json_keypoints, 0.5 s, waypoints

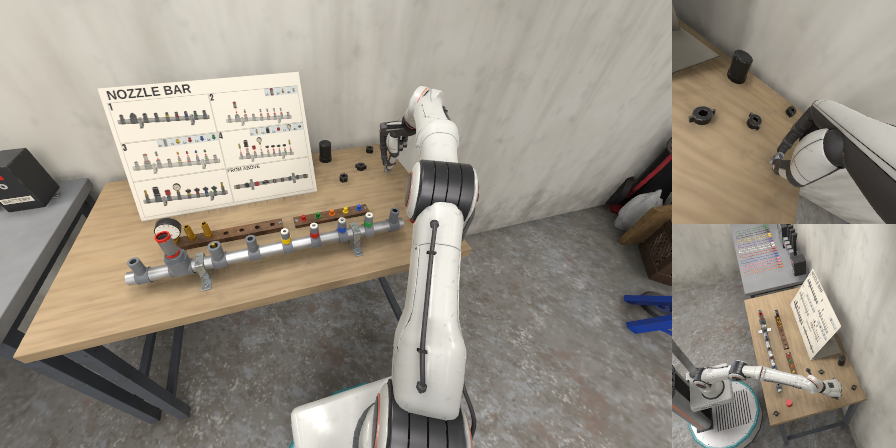R 825 -297 47, 0 0 -100, 100 -1 0, 1, tips 22 49 176, 23 81 178, 9 62 98, -14 57 87, -30 57 78. Base. Camera 21 132 597, 69 -20 -70, -28 -96 0
{"arm": {"points": [824.8, -296.5, 166.7, 814.8, -296.6, 46.7, 835.6, -296.8, 46.8], "thumb": [21.6, 49.1, 176.2], "index": [22.9, 80.6, 178.2], "middle": [9.2, 61.7, 98.0], "ring": [-13.8, 57.4, 87.1], "little": [-29.7, 57.0, 78.3]}, "base": [0.0, 0.0, 0.000]}

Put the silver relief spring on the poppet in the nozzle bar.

{"arm": {"points": [776.8, -201.7, 195.6, 766.9, -202.0, 75.6, 787.2, -202.2, 75.6], "thumb": [22.2, 56.9, 174.1], "index": [24.0, 72.7, 176.1], "middle": [9.3, 61.7, 90.4], "ring": [-14.7, 59.3, 80.4], "little": [-30.4, 59.1, 72.4]}, "base": [0.1, -0.1, 0.000]}
